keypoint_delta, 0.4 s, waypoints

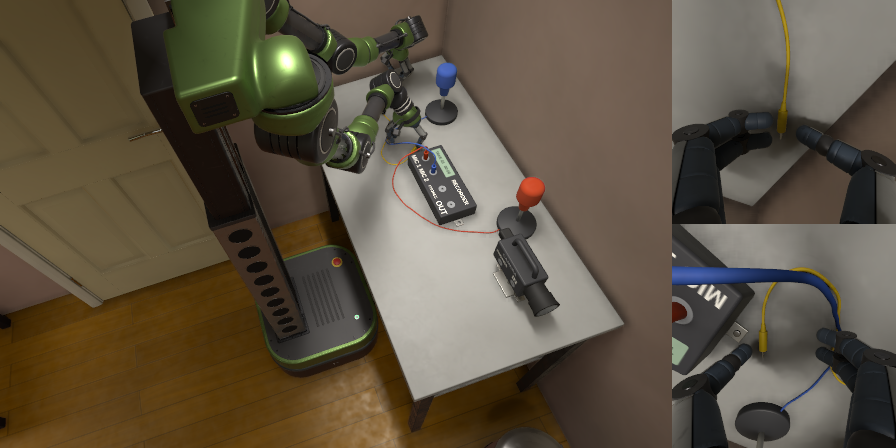R 121 1237 1061, 0 100 0, -91 0 41, 70, tips 0 -44 144, 12 43 145, -12 43 145. L 112 1252 1397, 0 100 0, -72 0 69, 22, tips 0 20 129, 12 -19 130, -12 -19 130. Base. Camera 2134, -8 85 52, 100 9 0

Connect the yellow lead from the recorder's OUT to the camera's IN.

R502531498496499502504499498t500501500i500500500m500500500 L500499499t500500500i500500500m500500500 B500500500
